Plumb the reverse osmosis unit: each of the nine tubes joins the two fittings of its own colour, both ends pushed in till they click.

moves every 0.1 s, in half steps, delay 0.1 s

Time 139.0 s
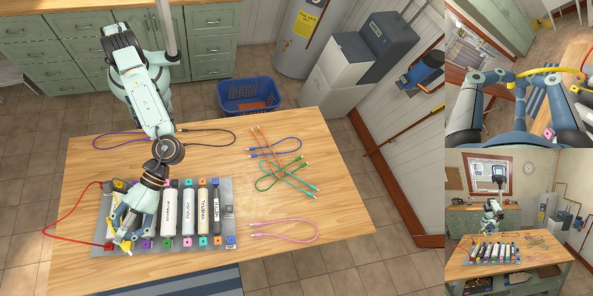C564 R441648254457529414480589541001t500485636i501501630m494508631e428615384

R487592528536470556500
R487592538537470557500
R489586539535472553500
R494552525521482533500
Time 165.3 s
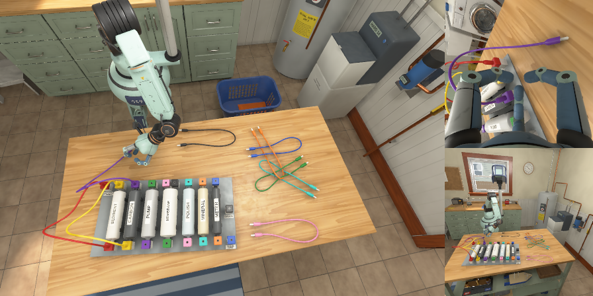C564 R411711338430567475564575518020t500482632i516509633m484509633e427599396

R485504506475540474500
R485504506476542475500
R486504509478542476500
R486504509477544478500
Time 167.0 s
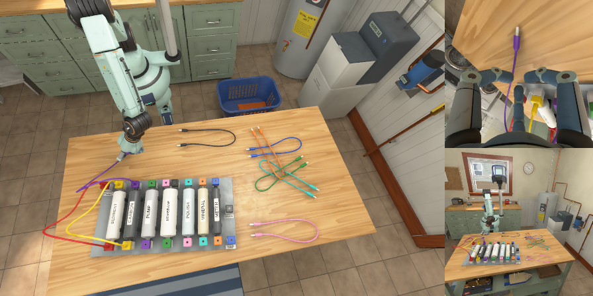C564 R402714344455589493555522420020t500482632i516509633m484509633e411590399

R486504509482548484500
R484504508482550484500
R486504509484550485500
R486504509484550485500
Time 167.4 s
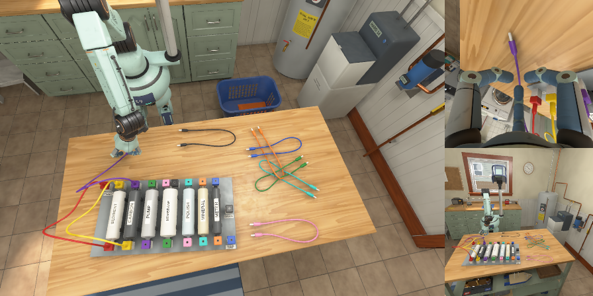C564 R400715346463593496528507404020t500482632i516509633m484509633e407588400

R486504509484550485500
R486504509485552486500
R486504509487550488500
R486506509487550488500
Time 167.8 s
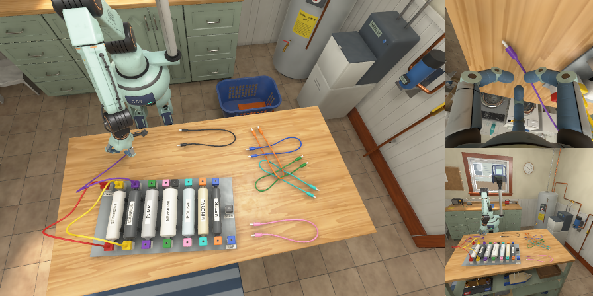C564 R397716348472596497490494401020t500482632i516509633m484509633e403586401

R486506509487552488500
R487504508486552489500
R486504509486552489500
R487504510488552489500
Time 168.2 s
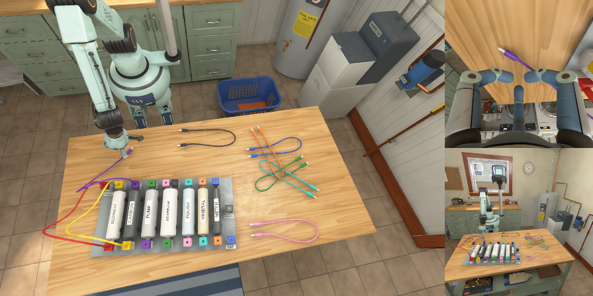C564 R394717350480598497452487413020t500482632i516509633m484509633e399585402

R487504510488552489500
R487504508488552489500
R486504509490552490500
R487506510490552490500
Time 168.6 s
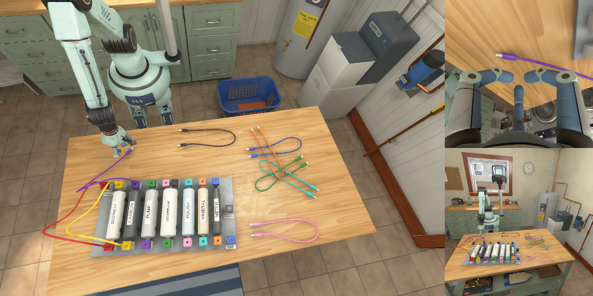C564 R391718352487599494421486440020t500482632i516509633m484509633e396583404

R487504510490552490500
R486504509490552490500
R486504509492552491500
R487506510493552490500
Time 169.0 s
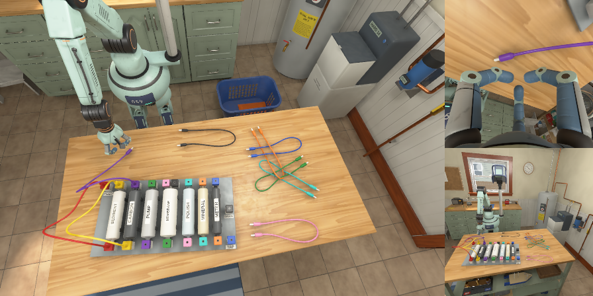C564 R388719354492599491403490477020t500482632i516509633m484509633e393582405

R487506510492554491500
R487504510492552491500
R490502507495540494500
R493502502497526498500
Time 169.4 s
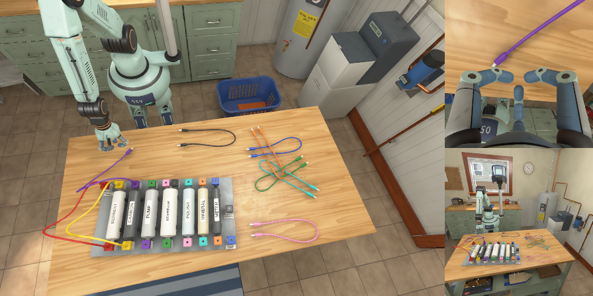C564 R385720356495599488401497517020t500482632i516509633m484509633e391582406

R498502503498514499500
R499502502498506499500
R500500500498502499500
R500500500
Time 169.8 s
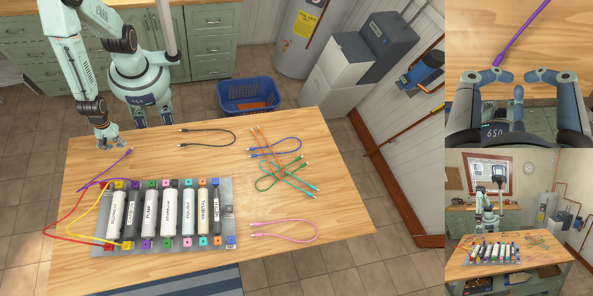C564 R384720356495599487405499530020t500482632i516509633m484509633e390582406

hold
hold
R530518493504514498500t500497500i503502500m497502500
R555536486507526498500
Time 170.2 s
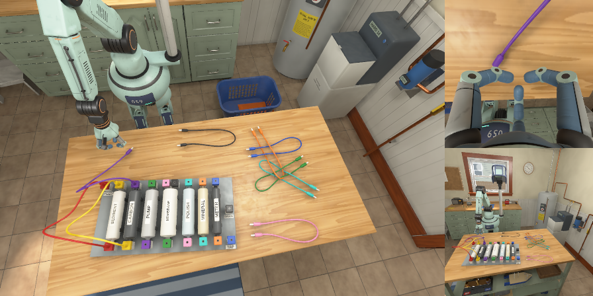C564 R385721356496599487405500531020t500482632i516509633m484509633e390582406

R551548488506522499500
R530546493503510500500
R512532497501504498500
R504514498
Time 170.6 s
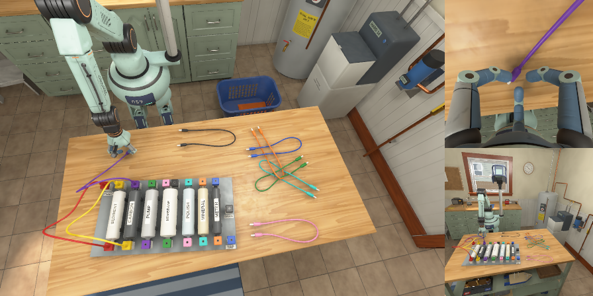C564 R394730354495599491410499543026t500479632i519511633m481511633e395588397

R502504501
hold
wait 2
R500502500
R500506500501500498500
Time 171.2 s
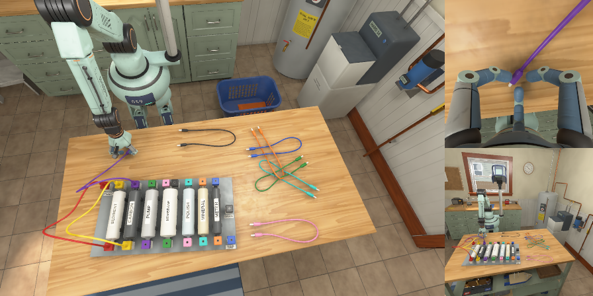C564 R395731354495599491410500544027t500479632i519511633m481511633e396590396

R501508498504500498500
hold
R500504500
R500506500
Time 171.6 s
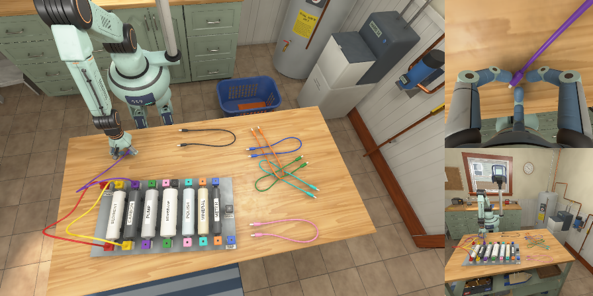C564 R395733354496600493410500544027t500479632i519511633m481511633e395591395

R500508500
R500508500
R500506500
hold
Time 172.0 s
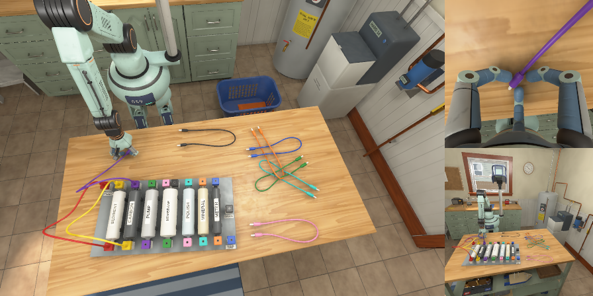C564 R395734354496600493410500544027t500479632i519511633m481511633e395592393

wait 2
Rt500506500i496497500m505497500
hold
Rt500505500i496497500m505497500
Rt500499500i499500499m501499499
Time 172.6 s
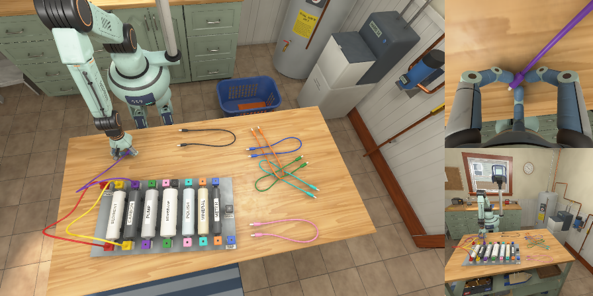C564 R395734354496600493410500544020t500483633i516509633m484509634e396592393

Rt500504496i493496494m507495494
Rt500510493i487492490m513492489
Rt500513491i484490487m515490487
Ri487490490m511491491
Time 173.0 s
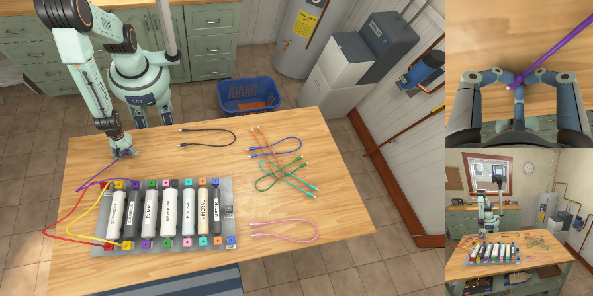C564 R395734354496600493410500544014t500483632i513509631m489508630e395592393

Rt500514491i489490492m507490494
Rm504490496
Ri491489492m502489496
hold
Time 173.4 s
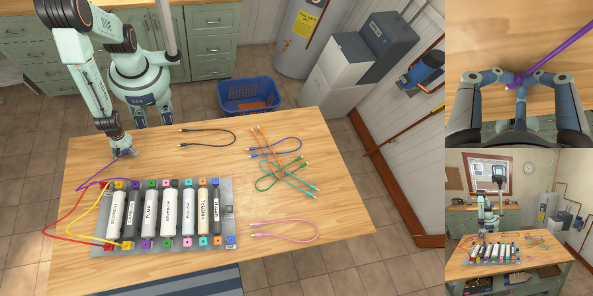C564 R395734354496600493410500544010t500483632i510509630m495509628e395592393

hold
Ri491488491m502488496
hold
hold
Rt500514490m501488496
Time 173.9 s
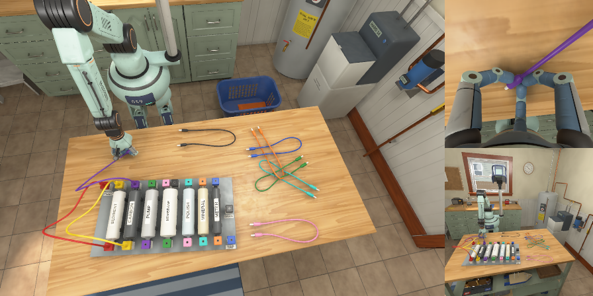C564 R395734354496600493410500544010t500483632i510508630m495508629e395592393

hold
R500498500
R500494500t500514489i492488491m500487495
R500488500
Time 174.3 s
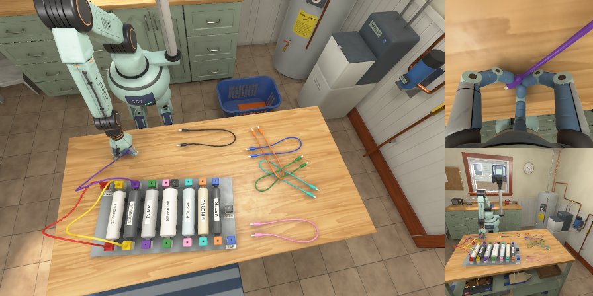C564 R395734354496600493410500544010t500483632i510508630m494508630e395592393

R500482500
R500474500t500516491i487491489m510490489
R500466500
R500470500
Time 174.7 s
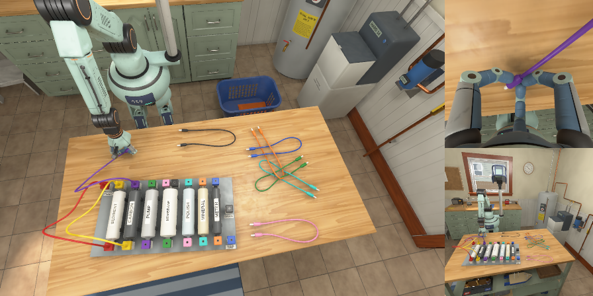C564 R395729354496600493410500544010t500483632i509508630m494508630e395589396

R500484500
hold
hold
hold
hold
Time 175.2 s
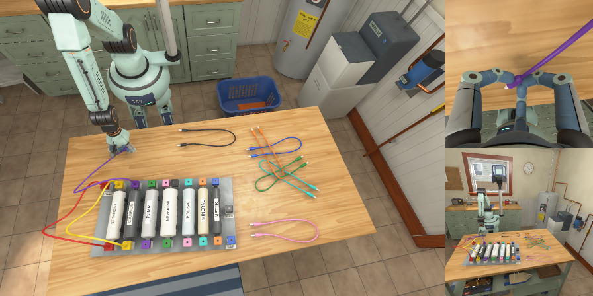C564 R395726354496600493410500544010t500483632i509509630m496509629e395587399

hold
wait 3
R500474500499476504500
R500446500501450508500
R502420501504428515500
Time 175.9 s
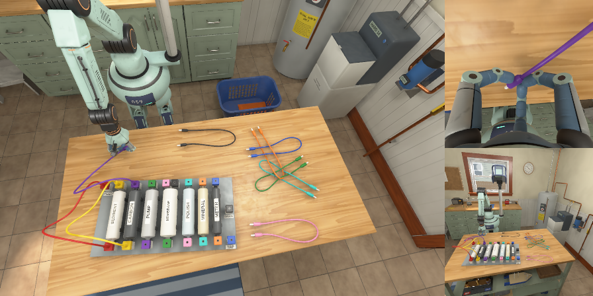C564 R395723354495600492405498532010t500483633i509509630m496509629e395585401

R500406500505414521500
R496398499504410525500
R494396498504408528500
R495398496506410532500
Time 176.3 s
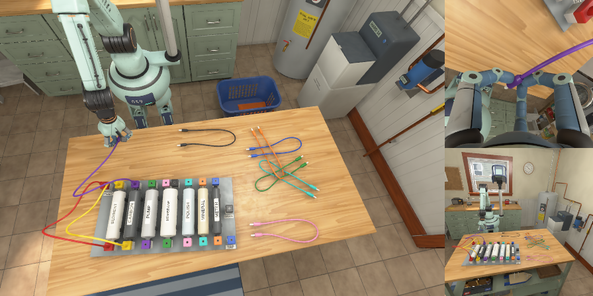C564 R394702354484598488407481469010t500483633i509509630m495509629e396576416

R499398494509412534500
R511400488510412537500
R526406482510410540500
R545424473515414541500
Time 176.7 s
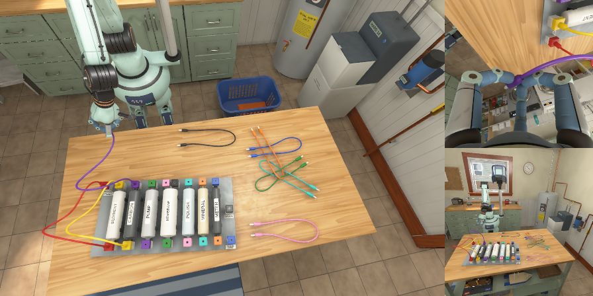C564 R395679352470593477454465418010t500483633i509509630m495509629e396570432

R562438464518416543500
R573456459521418545500
R579468457523420549500
R583474455524424552500
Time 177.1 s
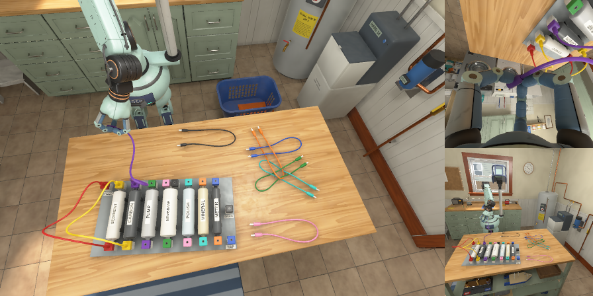C564 R408667344458584466523474406010t500483633i509509630m495509629e399570434

R586474454524426555500
R589474454526428559500
R587474457523434559500
R553484475513462537500
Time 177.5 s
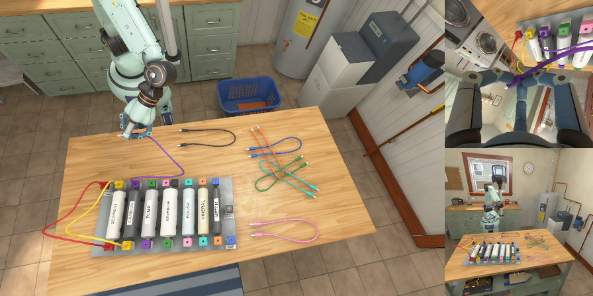C564 R429660333445568452575516436010t500483633i509509630m495509629e414576422

R519496491503486512500
R498500499
hold
R500500500500500500500
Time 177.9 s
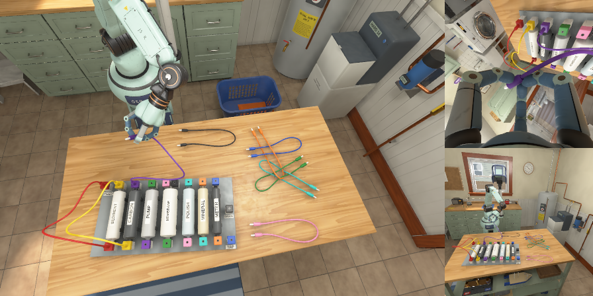C564 R432659332444566449578521441010t500483633i509509630m495509629e415577422

hold
hold
R537488480509478529500
R578476458519456559500
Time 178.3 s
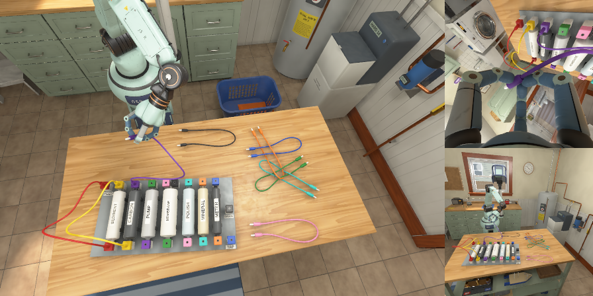C564 R434658331442562447580529447010t500483633i509509630m495509629e418578420

R596474447522452568500
R593472442519458569500
R584470437516462566500
R576468432514464562500
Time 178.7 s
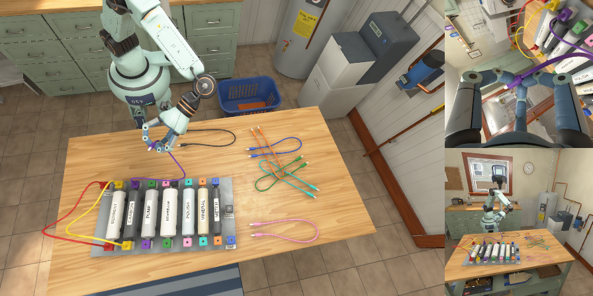C564 R452652320436542436569568475010t500483633i509509630m495509629e430587414

R566468424518466560500
R555468419525470561500
R547468413529470561500
R538468411529470561500
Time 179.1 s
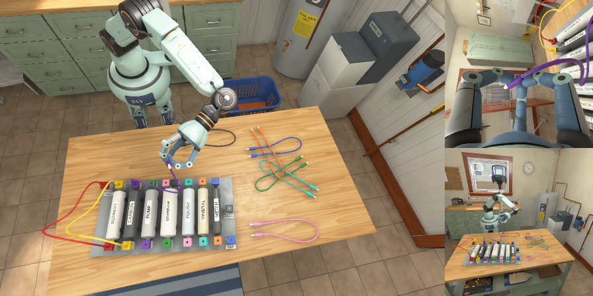C564 R465645304437525426535594501010t500483633i509509630m495509629e442601406

R529470410530468564500
R523478408530468564500
R516500405530468564500
R507526410529470561500
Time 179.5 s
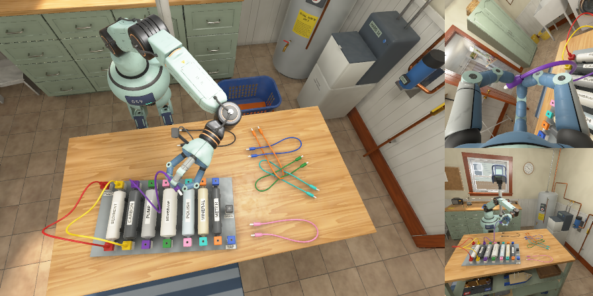C564 R472640282447513416481594527010t500483633i509509630m495509629e446616396

R492556434529470561500
R479580465529468561500
R470592490529468561500
R465596504529470561500
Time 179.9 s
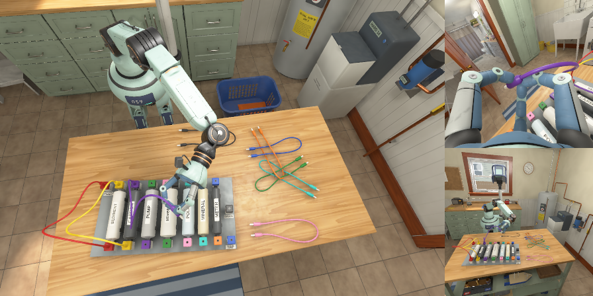C564 R470653272459510409440572535009t500483633i508509630m495509629e443618392

R467596508531470563500
R467596508532472561500
R466594509530472560500i489489490m508489490
R467588511528474556500
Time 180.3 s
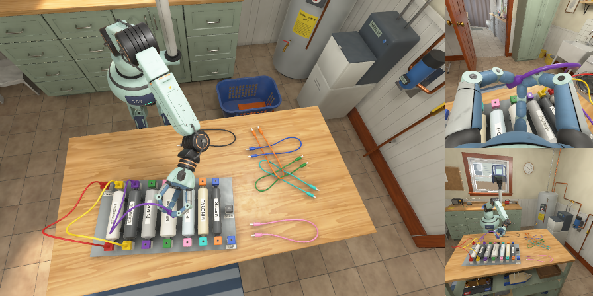C564 R463674274474515405409528529009t500483633i508509630m495509629e437614390

R480554507518484536500
R493518502
R500502500
hold
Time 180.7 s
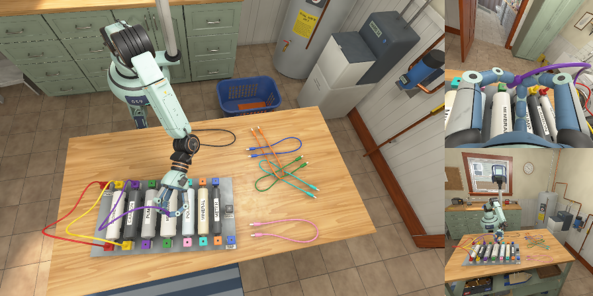C564 R460684275480519404402505521009t500483633i508509630m495509629e434614388

hold
R486538499512490524500
R470572497522480544500
R459576485518484533500
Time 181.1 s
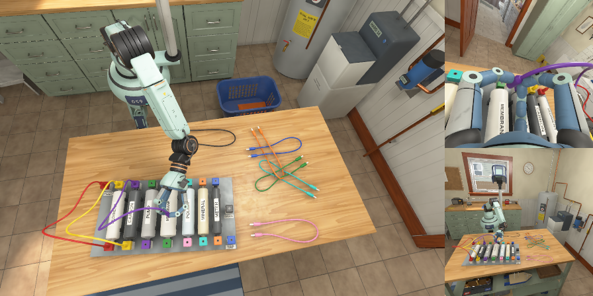C564 R458689275482523404402492516009t500483633i508509630m495509629e434614388

R459556475
R457546463
R456534455
R454528451
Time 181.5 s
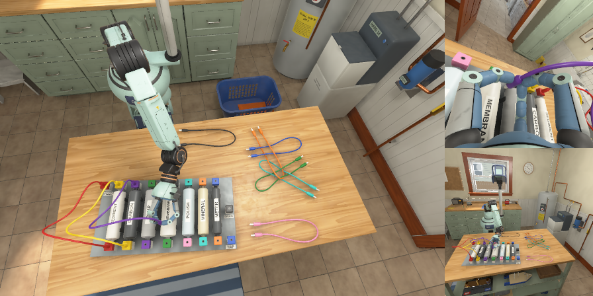C564 R449701268484526405402482511009t500483633i508509630m495509629e430621382

R455526449
R455526449
R457526451
R466520462
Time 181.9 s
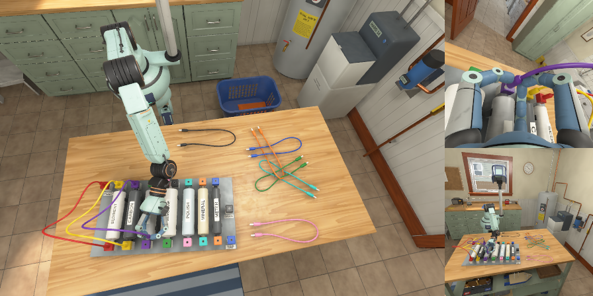C564 R439707257484526405402482511009t500483633i508509630m495509629e424630375

R476514475
R488506486
hold
R497500498
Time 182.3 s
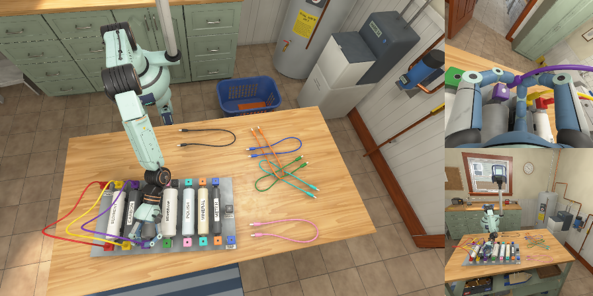C564 R435710252484526405402482511009t500483633i508509630m495509629e421635372

hold
hold
R502500501499500502500
hold
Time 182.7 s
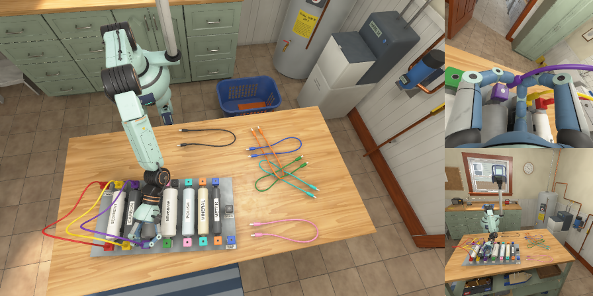C564 R435710252484525405402482511009t500483633i508509630m495509629e421635372

hold
Rt500515490i490489491
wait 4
R500502500507500500500
R500504503513498500500
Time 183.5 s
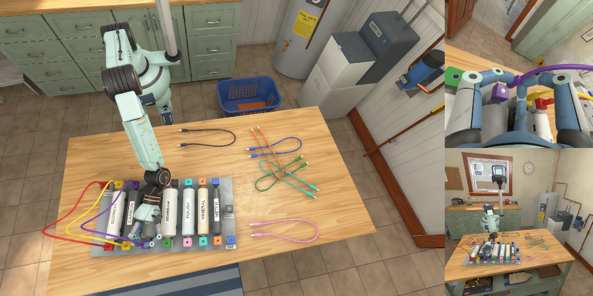C564 R435710252484525405402482511009t500483633i508508630m495509629e421635372

hold
R500504503
R500506500
R500508500
